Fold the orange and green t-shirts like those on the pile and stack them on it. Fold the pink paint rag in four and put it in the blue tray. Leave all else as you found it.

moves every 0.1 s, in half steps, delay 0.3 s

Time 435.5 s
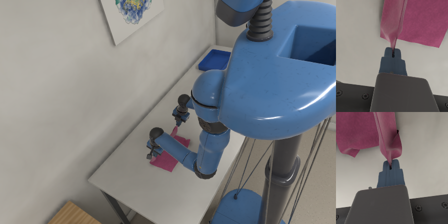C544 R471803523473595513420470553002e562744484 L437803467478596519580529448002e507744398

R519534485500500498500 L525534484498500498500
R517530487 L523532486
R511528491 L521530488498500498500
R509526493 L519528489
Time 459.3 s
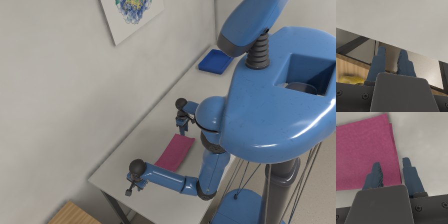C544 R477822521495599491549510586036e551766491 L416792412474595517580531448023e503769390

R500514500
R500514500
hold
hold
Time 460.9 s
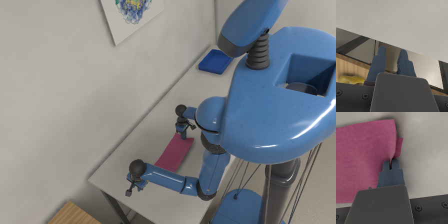C544 R475829517494599491549511586002e551766490 L416792412474595517580531448023e503769390

hold
hold
hold
hold
R500490496498500500500
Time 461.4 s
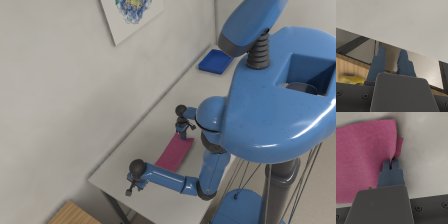C544 R475829517494599491549511586002e551766490 L416792412474595517580531448023e503769390

R499474492496500500500
R496462494496500502500
R496456494496500502500
R495458488494500504500
R491462483494500504500
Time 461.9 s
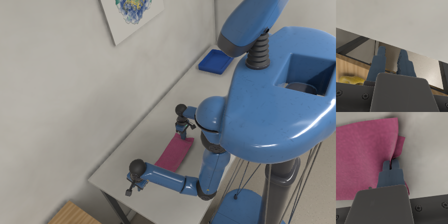C544 R474826516494599489549513586002e551766490 L416792412474595517580531448023e503769390

R489464483494500504500
R487464481492500503500
R488466479494500504500
R488470475496502504500
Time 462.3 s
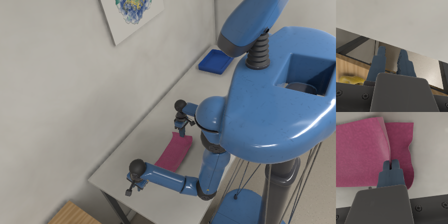C544 R473817514491599485549517585002e550766490 L416792412474595517580531448023e503769390

R486472473496502502500
R486472473496500502500
R484472473496500502500
R486476475
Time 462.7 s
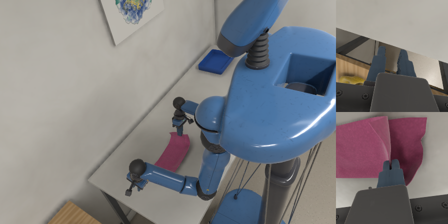C544 R470810509489598481549522584002e549766489 L416792412474595517580531448023e503769390

R491484483
R498494494498500502500
hold
hold
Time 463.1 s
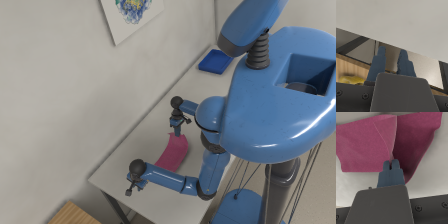C544 R467804503488597479549524584002e547765489 L416792412474595517580531448023e503769390

hold
hold
hold
R507512513502500498500
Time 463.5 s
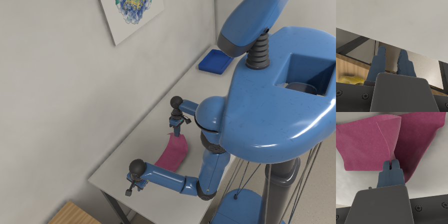C544 R467804503487597479549525584002e547765489 L416792412474595517580531448023e503769390

R516524527506500496500
R520528532506500496500
R520526532506498496500
R520530530506498496500
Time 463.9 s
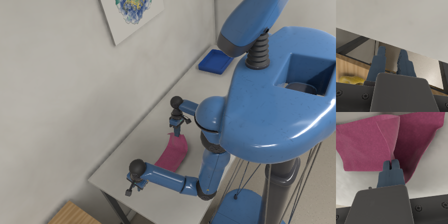C544 R468806505489597480549523584002e548766489 L416792412474595517580531448023e503769390

R518532527508500497500
R514534523508500497500
R512538521508500497500
R511540519508500497500
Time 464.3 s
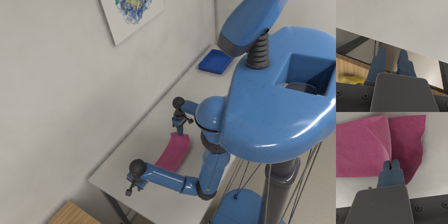C544 R472812512491598485549518585002e550766489 L416792412474595517580531448023e503769390

R509540517506500496500
R509540513506500496500
R507538511506500496500
R504524504
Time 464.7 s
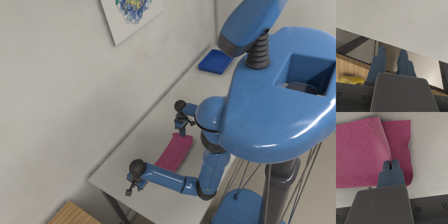C544 R475821516494599490549511586002e551767489 L416792412474595517580531448023e503769390

hold
hold
hold
R500500500500500500526
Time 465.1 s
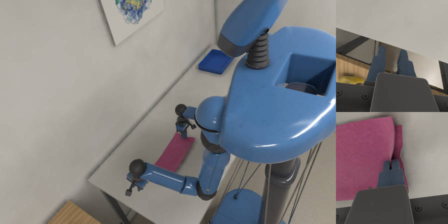C544 R476828518496600493550508587002e551767489 L416792412474595517580531448023e503769390

hold
hold
hold
hold
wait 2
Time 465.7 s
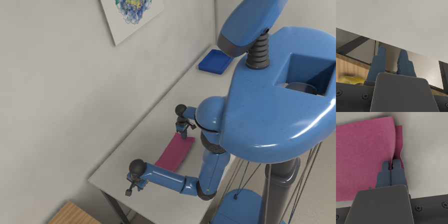C544 R476828518496600493550508587020e551767489 L416792412474595517580531448023e503769390

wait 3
R504498504502500498500
R511498513
R515500519504500498500
R516500521504500498500
R516498521504500498500
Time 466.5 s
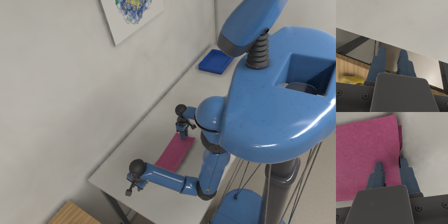C544 R476827519497600494550506587028e552767489 L416792412474595517580531448023e503769390

R516498523504500496500
R515494519504500496500
R511484515504500498500
R509470511
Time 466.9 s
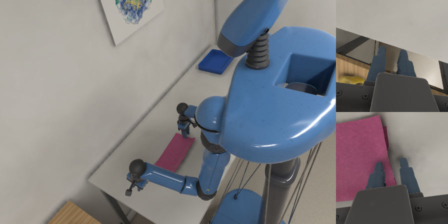C544 R480827523498600497550503587028e553767490 L416792412474595517580531448023e503769390

R506458504
R497452490
R484452471500502500500
R477454456
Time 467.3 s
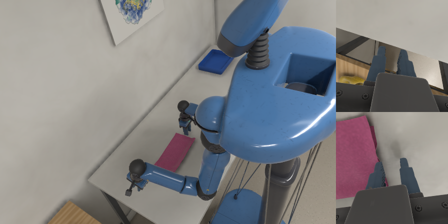C544 R482822526499600500550501587028e554767490 L416792412474595517580531448023e503769390

R474456450
R481468458
R491484481
hold
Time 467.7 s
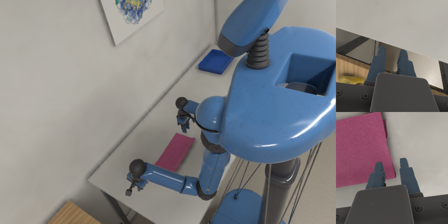C544 R479812519499600500550501586028e551767488 L416792412474595517580531448023e503769390

hold
hold
hold
R484514473500502500518
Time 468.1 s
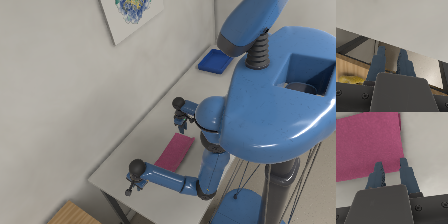C544 R477809516500600500550501586028e550766488 L416792412474595517580531448023e503769390

R466526445
R461530437502500500500
R463530437502500502500
R465530439
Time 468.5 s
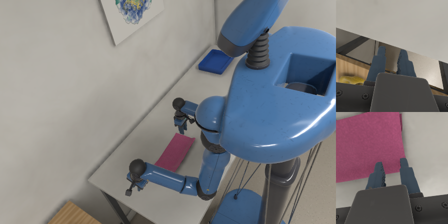C544 R475811512500600499551501586028e549766487 L416792412474595517580531448023e503769390

R464530441
R471532454500500502500
R480534468
R486532477
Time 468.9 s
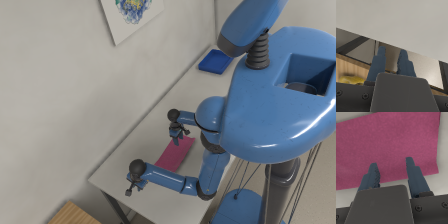C544 R466818498499600501551500586046e544765483 L416792412474595517580531448023e503769390

R487528481
R493524489
R498518496
R502514500
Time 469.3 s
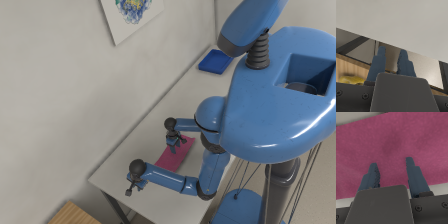C544 R461825491499600501551500586046e541764482 L416792412474595517580531448023e503769390

R502514500
hold
hold
hold
